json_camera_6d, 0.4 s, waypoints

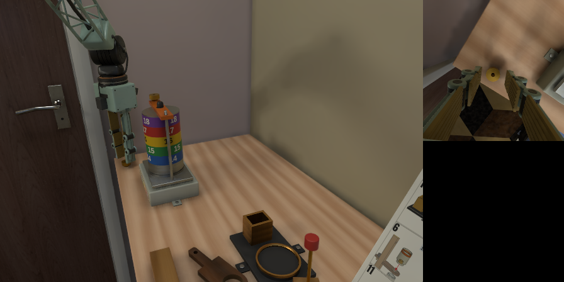R -296 41 1025, 4 92 38, 73 24 -64, 50. Camera 1273, -3 -92 -39
{"arm": {"position": [-0.296, 0.041, 1.025], "rotation": [0.682, -0.303, 0.666, 0.731, 0.236, -0.641], "gripper": 0.050}}

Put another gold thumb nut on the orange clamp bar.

{"arm": {"position": [-0.297, 0.060, 1.033], "rotation": [0.682, -0.303, 0.665, 0.730, 0.237, -0.641], "gripper": 0.050}}
